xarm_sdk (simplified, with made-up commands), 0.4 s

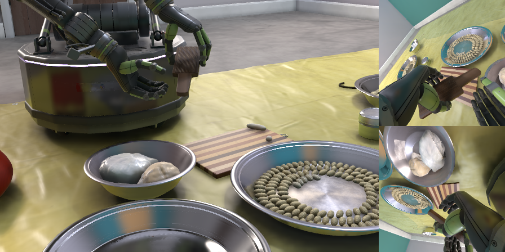R 418 147 221, 37 93 -7, -19 0 -98, 37, tips 15 21 124, 21 73 125, 4 74 125, -12 73 122, -27 75 109. L 344 219 251, 1 1 -100, -36 -93 -1, 62, tips 14 -10 124, 20 -90 127, 4 -82 126, -13 -82 122, -27 -85 109. Camera 1463 89 490, -93 11 -35, 13 99 -3
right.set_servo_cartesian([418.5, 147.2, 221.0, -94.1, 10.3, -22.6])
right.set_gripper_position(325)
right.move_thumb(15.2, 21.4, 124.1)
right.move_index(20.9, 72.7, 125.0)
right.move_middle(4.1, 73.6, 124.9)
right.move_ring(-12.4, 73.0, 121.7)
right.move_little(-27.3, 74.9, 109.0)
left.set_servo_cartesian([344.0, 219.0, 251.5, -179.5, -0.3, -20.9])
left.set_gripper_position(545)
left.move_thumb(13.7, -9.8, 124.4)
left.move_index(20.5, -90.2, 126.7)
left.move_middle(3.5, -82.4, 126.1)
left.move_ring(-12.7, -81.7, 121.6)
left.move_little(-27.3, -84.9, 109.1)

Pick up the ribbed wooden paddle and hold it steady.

right.set_servo_cartesian([425.7, 173.6, 209.0, -97.7, 18.5, -24.9])
right.set_gripper_position(316)
right.move_thumb(15.2, 21.2, 124.1)
right.move_index(20.9, 72.2, 125.9)
right.move_middle(4.1, 71.9, 125.1)
right.move_ring(-12.4, 73.4, 121.7)
right.move_little(-27.2, 75.4, 109.0)
left.set_servo_cartesian([344.1, 219.1, 251.5, -179.6, -0.3, -20.8])
left.set_gripper_position(413)
left.move_thumb(12.7, -25.8, 123.1)
left.move_index(20.5, -90.5, 126.8)
left.move_middle(4.5, -68.0, 123.1)
left.move_ring(-12.7, -80.8, 121.6)
